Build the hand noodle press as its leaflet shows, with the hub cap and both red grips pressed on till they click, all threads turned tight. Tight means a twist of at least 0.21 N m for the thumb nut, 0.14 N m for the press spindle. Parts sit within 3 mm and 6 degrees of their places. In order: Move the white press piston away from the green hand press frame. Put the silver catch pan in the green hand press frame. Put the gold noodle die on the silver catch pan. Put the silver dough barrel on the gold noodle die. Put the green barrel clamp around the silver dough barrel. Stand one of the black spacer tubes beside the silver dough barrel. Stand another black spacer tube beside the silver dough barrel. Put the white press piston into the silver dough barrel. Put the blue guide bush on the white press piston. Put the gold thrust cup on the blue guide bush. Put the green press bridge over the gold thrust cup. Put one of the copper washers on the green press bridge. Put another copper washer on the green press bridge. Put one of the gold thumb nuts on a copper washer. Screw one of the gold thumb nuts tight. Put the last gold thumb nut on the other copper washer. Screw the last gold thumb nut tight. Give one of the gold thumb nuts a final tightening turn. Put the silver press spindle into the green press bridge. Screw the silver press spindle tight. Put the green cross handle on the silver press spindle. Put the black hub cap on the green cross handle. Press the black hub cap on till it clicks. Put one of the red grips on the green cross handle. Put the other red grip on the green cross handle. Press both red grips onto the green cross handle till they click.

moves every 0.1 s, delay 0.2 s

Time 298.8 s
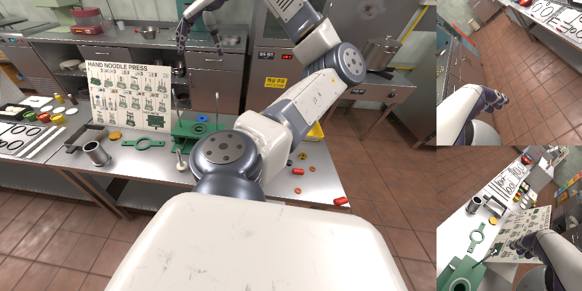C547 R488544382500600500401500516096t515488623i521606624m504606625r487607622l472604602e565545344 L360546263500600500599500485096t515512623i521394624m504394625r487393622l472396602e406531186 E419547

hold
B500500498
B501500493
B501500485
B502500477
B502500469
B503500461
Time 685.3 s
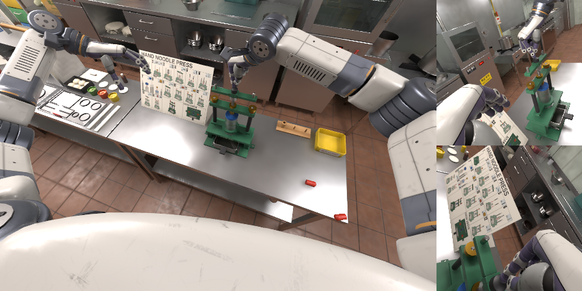C558 R516600375499600499459501591000t508549621i517548625m506544573r490540565l478540559e593562304 L428594374539590479415526454090t515506624i520401625m504401625r488401621l472401605e383577298 E509558

Rt509505497i501494496m500500499r500500499l500500499
Rt505477504i496530507m500500501r500500502l500500502
Rt503469505i496534507m500500502l500500502
R500500501i497529506m500499503r500500502
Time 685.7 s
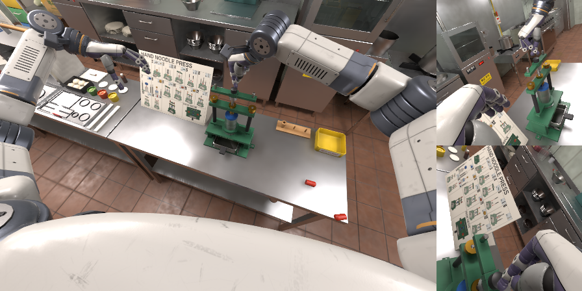C558 R516599374500600498459502591000t509552619i519537619m506544571r490540563l479540557e592561304 L428593374539590479415526454090t515506624i520401625m504401625r488401621l472401605e382577298 E509558

Rt506479504i498522503l500500501
Ri499509500
hold
hold
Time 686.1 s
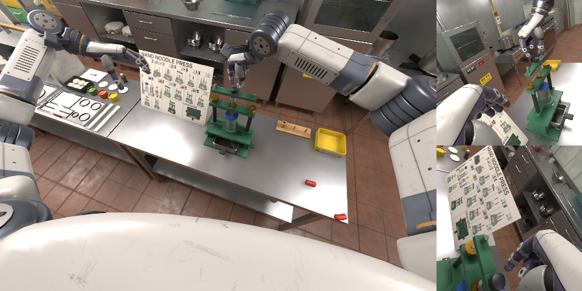C558 R516599374500600498459502591020t513522624i516570626m506543574r490540566l479540559e593561304 L428594374539590479415526454090t515506624i520401625m504401625r488401621l472401605e382576297 E509558

hold
hold
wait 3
R499505500
R498510500
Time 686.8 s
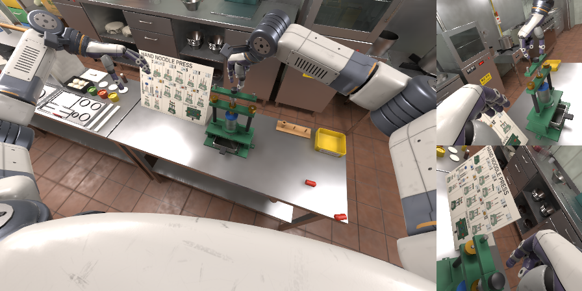C558 R516599374500600498459502591024t515520625i515574626m506543574r490540566l478540559e593561304 L428594374539590479415526454090t515506624i520401625m504401625r488401621l472401605e382577298 E509558

R498514500
R499512501
R500508500
hold
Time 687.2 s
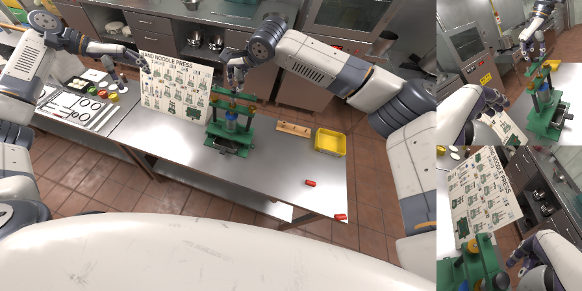C558 R515603374500600498459502591024t515520625i515574626m506543574r490540566l478540559e592563304 L428594374539590479415526454090t515506624i520401625m504401625r488401621l472401605e382577297 E509558

hold
Rt501507500i500495500
hold
Rt500507500i500495500
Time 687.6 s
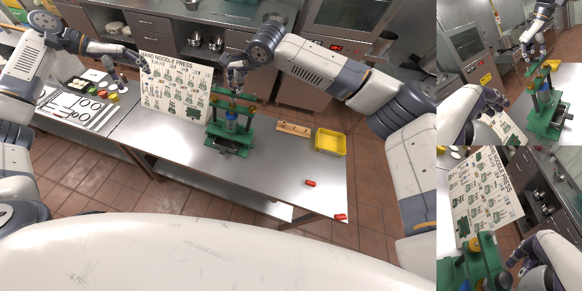C558 R515604374500600498459502591022t515521625i515573626m506543574r490540566l478540559e592563304 L428594374539590479415526454090t515506624i520401625m504401625r488401621l472401605e382577298 E509558

Rt500506500i500494500
Rt500505500i500494500
Rt500500499i500494500
Rt500499499i500494500
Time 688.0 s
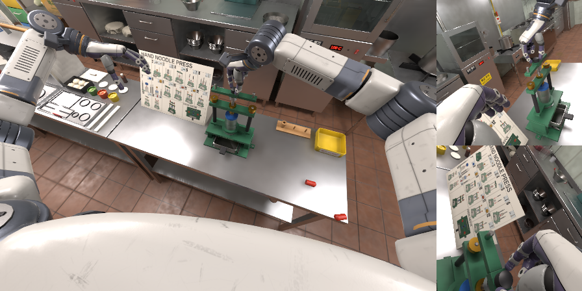C558 R516604374500600498459502591011t515528625i515565626m506543574r490540566l478540559e592563304 L428594374539590479415526454090t515506624i520401625m504401625r488401621l472401605e382577298 E509558

Rt500506499i500495499
Rt501514497i502490497m500500497r500500498l501500498
Rt502521494i503485494r500500497
Ri503484494m500500497l501500497
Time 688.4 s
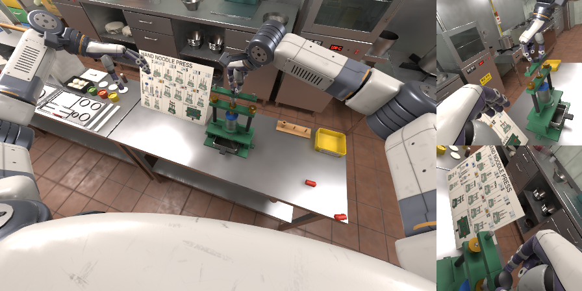C558 R516604374500600498459502591010t515528625i515563626m506543574r490540565l479540559e593563304 L428594374539590479415526454090t515506624i520401625m504401625r488401621l472401605e382577297 E509558

Rt502520494i502483494m500500497r500500497
Rm500500497r500500497l500500498
Rm500500497r500500497l500500498
Rt502519494m500500497r500500497l500500498
hold
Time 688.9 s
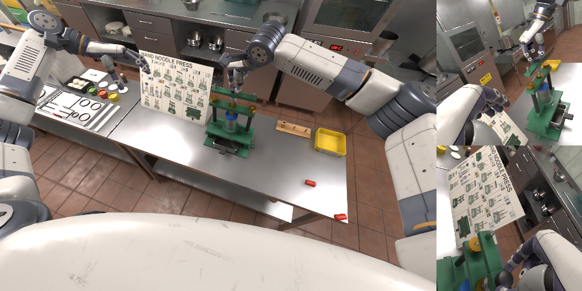C558 R515604374500600498459502591008t515530624i515563625m507544569r490540561l479540556e592563304 L428594374539590479415526454090t515506624i520401625m504401625r488401621l472401605e382577298 E509558

Rm500500497r500501497l500501498
hold
Rm500500497l500501498
R500498501m500501498r499501499
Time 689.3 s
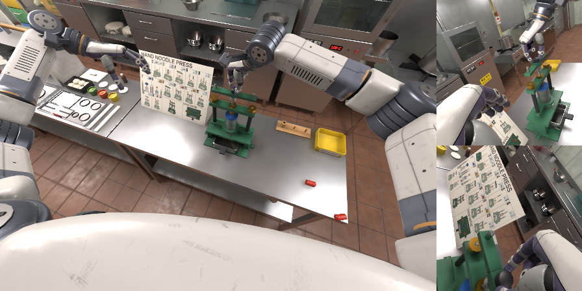C558 R516604374500600498459502591009t515530624i515563625m507544566r491541558l479540553e592563304 L428594374539590479415526454090t515506624i520401625m504401625r488401621l472401605e382577298 E509558

hold
hold
Rt503519494m500501499r500501499l500501499
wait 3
Rt501510498i501492498
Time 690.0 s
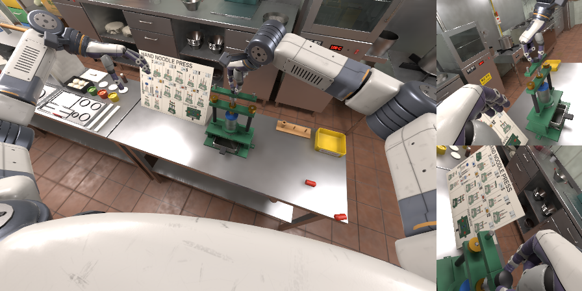C558 R515604374500600497459502591009t515529624i515562625m507545563r490542556l478542551e592563304 L428594374539590479415526454090t515506624i520401625m504401625r488401621l472401605e382577298 E509558

Rt499500500i500501500
Rt500498500i500502500
Rt500496500i500504500
Rt500493500i500509500m500499503r500499502l500499501
Rt500493499i500507500r500498506l501497503
Rt500496500m500500506r500500505l500499504
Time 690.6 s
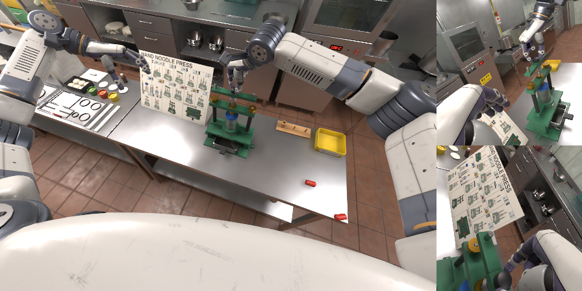C558 R516603374500600498459502591015t515525625i515566625m507545563r490542556l478542551e592563304 L428594374539590479415526454090t515506624i520401625m504401625r488401621l472401605e382577298 E509558

Rt500499500m499500506r500499503l500499503
Rt500501500m499500506r500500502l500501504
Rm500499505r500500502l501499504
R500497500m500500502r500500502l501499504
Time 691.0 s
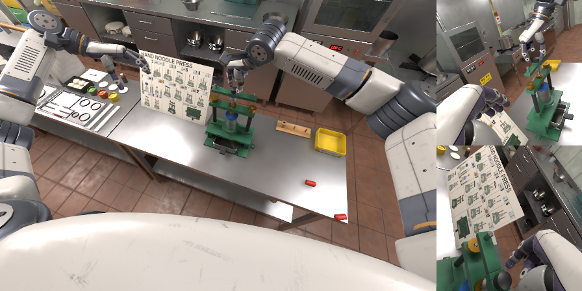C558 R515603374500600498459502591023t515520625i515572625m506544570r490541561l478540555e592563304 L428594374539590479415526454090t515506624i520401625m504401625r488401621l472401605e382577297 E509558

R500491500m500500502r500500502e500493501
R503485495500500499500r500500502e505488499
R507482487501501497500r500500502
R514490474502502495500
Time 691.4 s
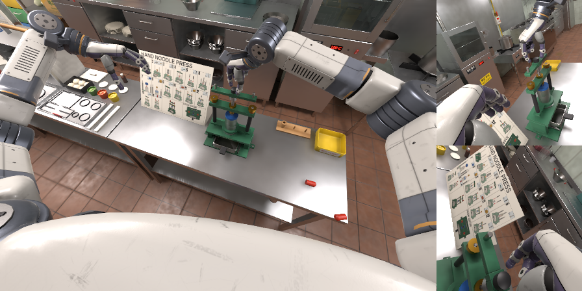C558 R515601374500600498459502591022t515521624i515572625m506544573r490541564l479539559e593561304 L428594374539590479415526454090t515506624i520401625m504401625r488401621l472401605e382577297 E509558

R520504463502502493500
R525518454502503492500
R527524452502503491500
R526524452502503491500i500501500
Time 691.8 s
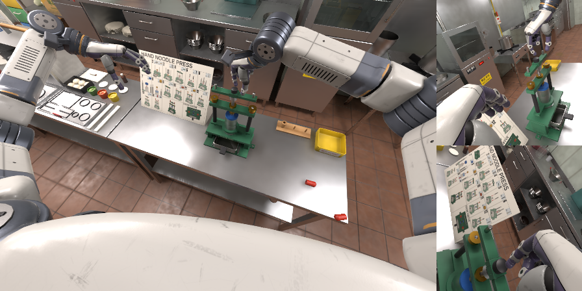C558 R521599364507600500461503592022t515521624i515572625m506544574r490541566l479539560e602560299 L428594374539589479415526454090t515506624i520401625m504401625r488401621l472401605e383577298 E509558

R527525453502503490500e523505482
R527525453502503490500e522503482
R529525455502503490500
R531525456502503490500t500499500
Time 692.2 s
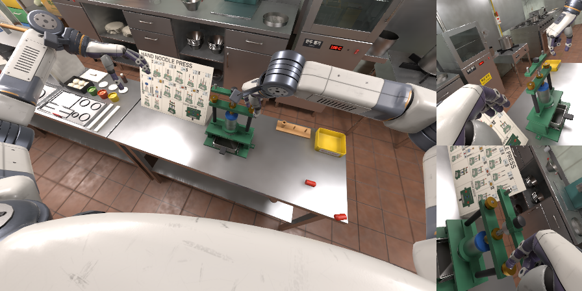C558 R532609346519598503466504594023t515521624i515573626m506544574r490541566l479539560e611562292 L428593374539590479415526454090t515506624i520401625m504401625r488401621l472401605e382577297 E509558

R533525457502503490500
R535526458502504489500
R536526461502504489500
R537527462502504490500t500499500i499501500
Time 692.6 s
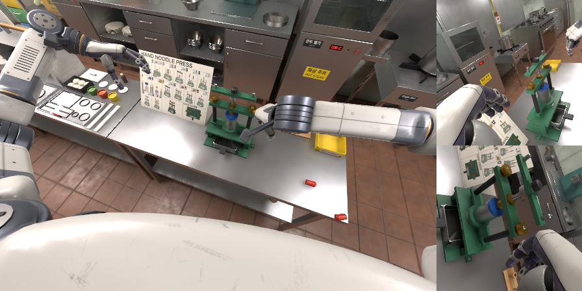C558 R543617331530595505469504595023t515521624i515573626m506544574r490541566l479539560e617564286 L428593374539590479415526454090t515506624i520401625m504401625r488401621l472401605e382576298 E509558

R538526463502503490500e518507473
R538526463503503490500i500501500
R539526463503503489500
R539527464503503489500t500499500
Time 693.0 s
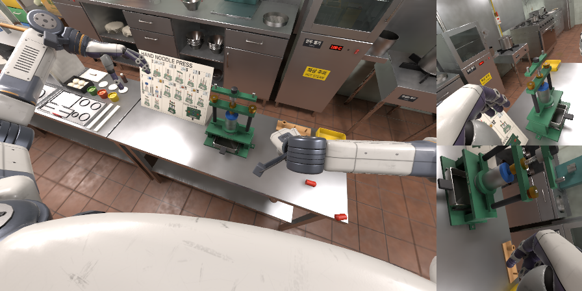C558 R559628314544590507475505597024t515520624i515574626m506544574r490541566l479539560e626569273 L428593374539590479415526454090t515506624i520401625m504401625r488401621l472401605e382576297 E509558

R540527466502503489500
R542527467502504489500e516505466
R543527469503504490500e514502466
R544527471503504490500i500501500
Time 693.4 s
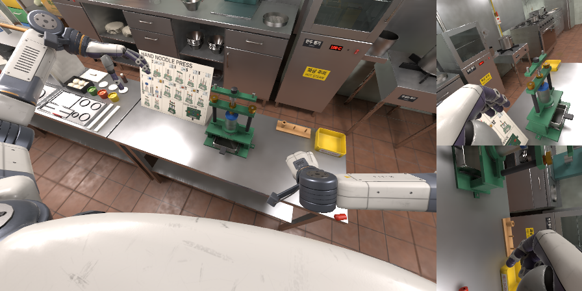C558 R574637301556582508480504598025t515519624i515574626m506544574r490541566l479539560e632573260 L428594374539590479415526454090t515506624i520401625m504401625r488401621l472401605e382577297 E509558

R545527473503503490500
R547527476502503489500e510502460
R548527477503503489500
R549527479503504490500e506501465
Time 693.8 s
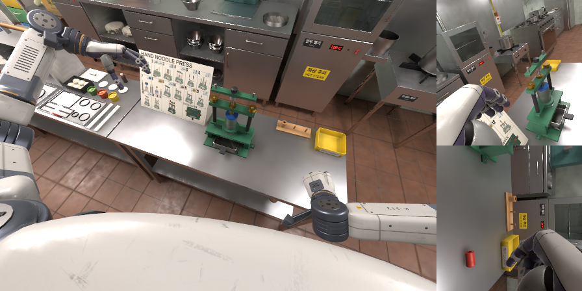C558 R591647290567574508485503599026t515519624i515575626m506544574r490541566l479539560e637573246 L428593374539590479415526454090t515506624i520401625m504401625r488401621l472401605e382576298 E509558

R549526479503503490500
R547526481502503490500
R543525483502503491500
R532524487502502494500
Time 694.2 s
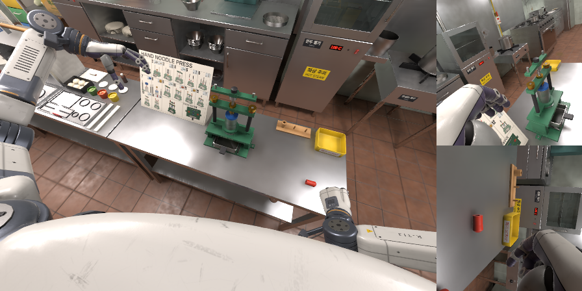C558 R610657282577564507490501599026t515519624i515575626m506544574r490541566l479539560e639573235 L428593374539590479415526454090t515506624i520401625m504401625r488401621l472401605e382576298 E509558

R519521492501501496500
R506514497
R501507499
hold
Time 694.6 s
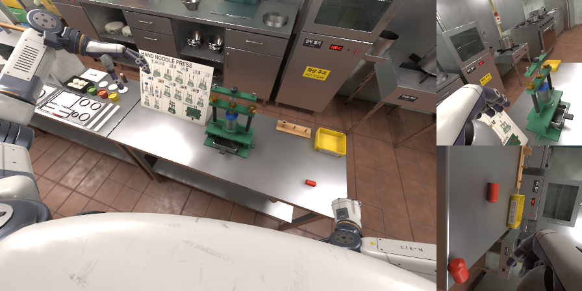C558 R621665277582557507492500600026t515519624i515575626m506544574r490541566l479539560e638575234 L428593374539590479415526454090t515506624i520401625m504401625r488401621l472401605e382576298 E509558

hold
hold
R500505500
R500511500
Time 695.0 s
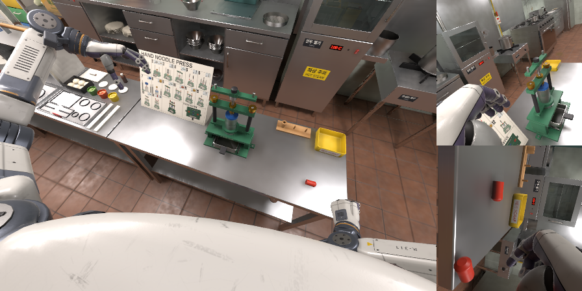C558 R621666277582557507492500600026t515519624i515575626m506544574r490541566l479539560e638576235 L428593374539590479415526454090t515506624i520401625m504401625r488401621l472401605e382576298 E509558

R500521500
R500527500e492518515
R500530500
R500528500
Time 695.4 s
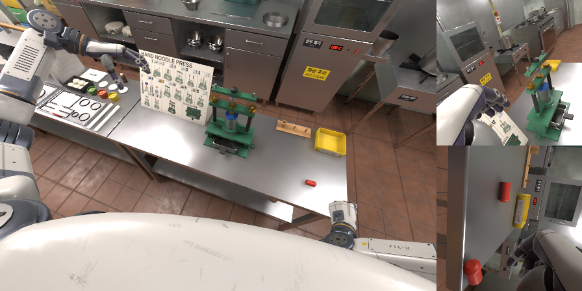C558 R622673277582557507492500600026t515519624i515575626m506544574r490541566l479539560e636580238 L428593374539590479415526454090t515506624i520401625m504401625r488401621l472401605e382576298 E509558

R499522500500501501500
R499516500
hold
R500504500
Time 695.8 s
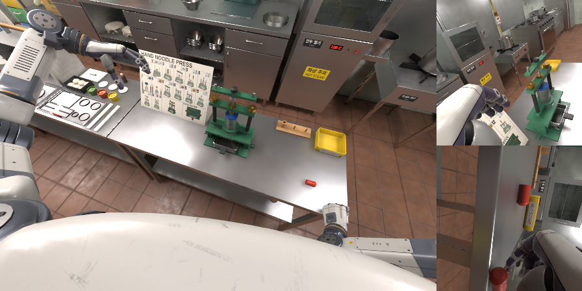C558 R621681277581558506493500600026t515519624i515575626m506544574r490541566l479539560e633586241 L428593374539590479415526454090t515506624i520401625m504401625r488401621l472401605e382576298 E509558

hold
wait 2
Rt501505500i500495500
hold
Rt500505500i499495500
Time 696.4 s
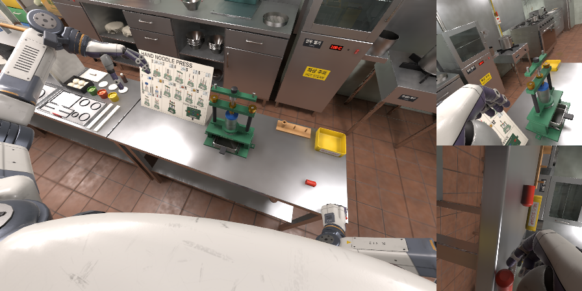C558 R621683277581558506493500600024t515520624i515574626m506544574r490541566l479539560e633587242 L428593374539590479415526454090t515506624i520401625m504401625r488401621l472401605e382576298 E509558

Rt500504500i500494500
Rt500504500i500494500
Rt500504500i500494500
Rt500504500i500494500
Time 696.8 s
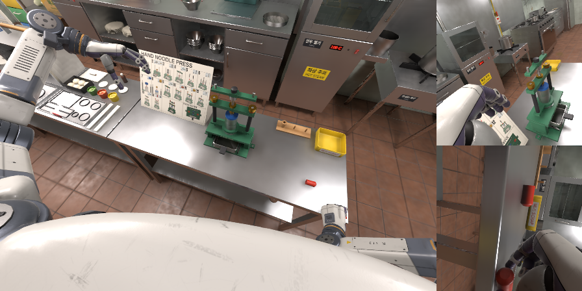C558 R621682277581558506493500600015t515526624i515567626m506544574r490541566l479539560e633587242 L428593374539590479415526454090t515506624i520401625m504401625r488401621l472401605e382576298 E509558

Rt499504500i500494500
Rt500503499i501495499
Rt501512497i502487496m500500498r500500498l500500498
Rt502521493i503480492m500500497r500500497
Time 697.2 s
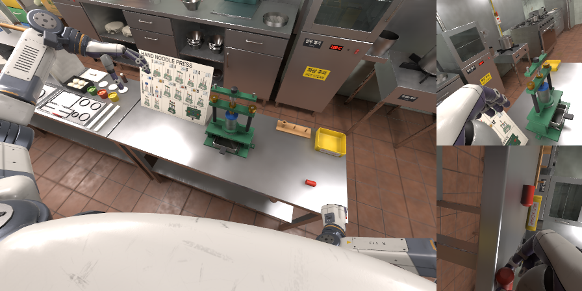C558 R621682277581558506493500600011t515528625i515563626m506544574r490541566l479539560e633587242 L428593374539590479415526454090t515506624i520401625m504401625r488401621l472401605e382576298 E509558

Rt503524492i504479491m500500497l501500497
Rt503525492i504478492m500500497r500500497
Rm500500497r500500497l501501497
R500496500t503524492i502478491m500500497
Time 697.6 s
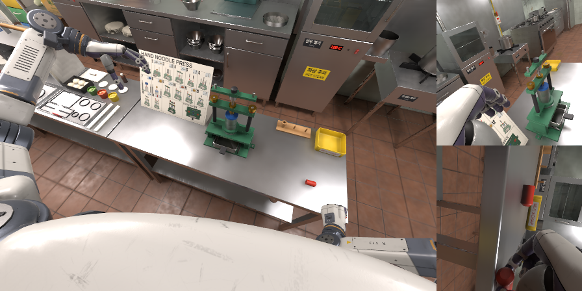C558 R621682277581558506493500600009t515529624i517561625m506544570r490540562l479539557e633587242 L428593374539590479415526454090t515506624i520401625m504401625r488401621l472401605e382576298 E509558

R500490500t503523492m500500497r500500497l500500498
R495480502500499501500m500500497l500500498
R484471506498498504500m500500497r500501497l500500498
R471465512497497508500e509478496
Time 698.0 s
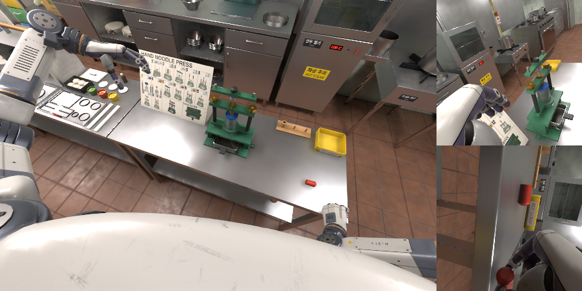C558 R621679277581558506493500600009t515529624i515562625m506544567r490540559l479539554e634585240 L428593374539590479415526454090t515506624i520401625m504401625r488401621l472401605e382576298 E509558

R460465517495496511500m500500497l500501499e507480501
R453467519494496514500m500501498r499501499l500501499e503485506
R451469520494495514500t502516495i503484495m500501498l500501499
R450469521494495515500t501510497i502490497r499501499l500501499
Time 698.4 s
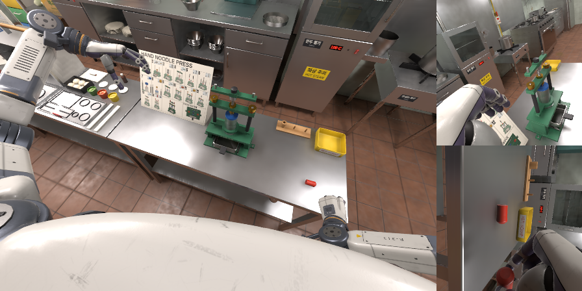C558 R607667283573568506488504599009t515529624i515562625m506545563r490541557l479540552e637577240 L428593374539590479415526454090t515506624i520401625m504401625r488401621l472401605e382576298 E509558

R450469522494495515500t501511497r500501499
R451468523494495515500
R452468525494495514500e496494525
R454469527494495514500e495492529
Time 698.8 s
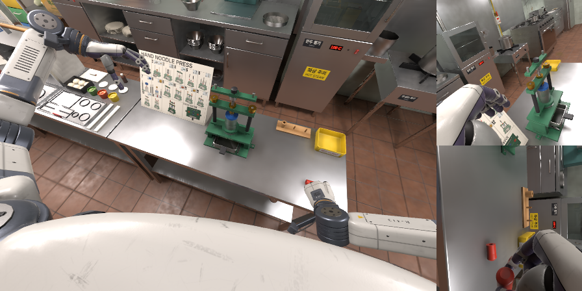C558 R588656291558582504480509598010t516529624i516562626m506545562r490543556l478541551e636575245 L428593374539590479415526454090t515506624i520401625m504401625r488401621l472401605e382576298 E509558

R455469529494495515500
R456469531494495515500
R456469533494496515500
R458469534494496515500
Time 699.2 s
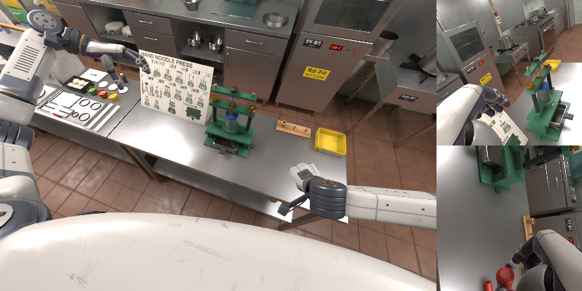C558 R570644302541591501472512595010t516529624i516562626m506545562r490543556l478541551e634572255 L428593374539590479415526454090t515506624i520401625m504401625r488401621l472401605e382576297 E509558

R459469536494495515500e487485533
R460470536494495515500t501513497i501488497
R459470536494495514500
R459470536494496515500t502515496i502486495
